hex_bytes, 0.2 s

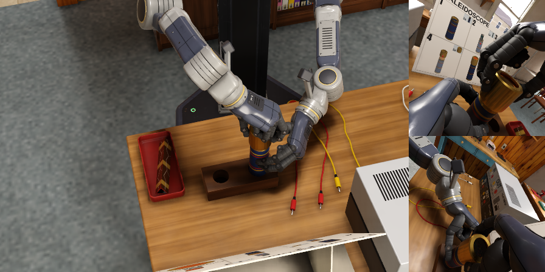R 80 1139 894, -1 100 0, 99 1 -16, 43, tips 15 17 125, 25 75 126, 7 75 125, -10 40 61, -21 40 56. L 79 1213 893, -91 37 -20, -22 0 98, 35, tips 15 -21 124, 23 -70 125, 6 -72 125, -10 -43 56, -22 -42 51. Base. Camera 1311, -3 79 62, 100 4 0

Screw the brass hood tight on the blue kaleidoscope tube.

80C80C80080480AD1CB588008008008008008008008008008017FF7ED7F87F37F6800800800800800800C91800800800800800800800800800800800800800800800800800800
